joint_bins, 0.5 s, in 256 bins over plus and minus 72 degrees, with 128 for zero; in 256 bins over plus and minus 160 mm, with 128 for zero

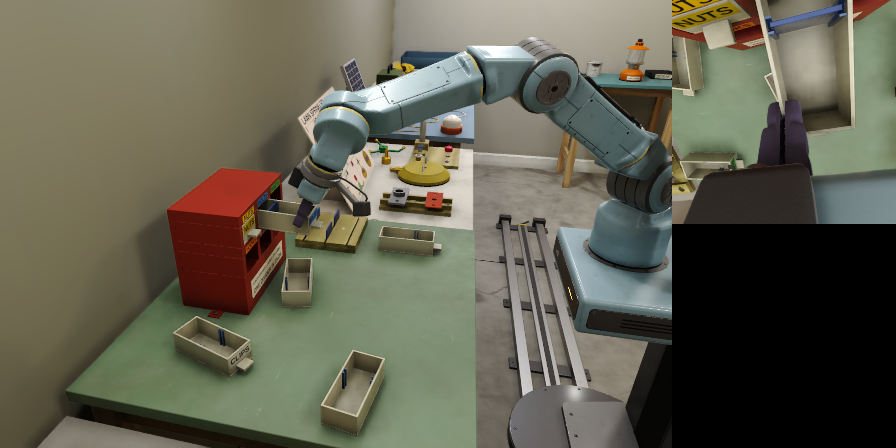R joints -38 50 -17 59 -15 60 14, 702 328 170, 41 -1 -91, -1 -100 0, 2. Torso joints 503. Base. Camera 449 1073 552, 22 -87 -45, -97 -24 -1

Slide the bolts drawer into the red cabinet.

130 130 129 123 128 131 124 59 128 128 128 128
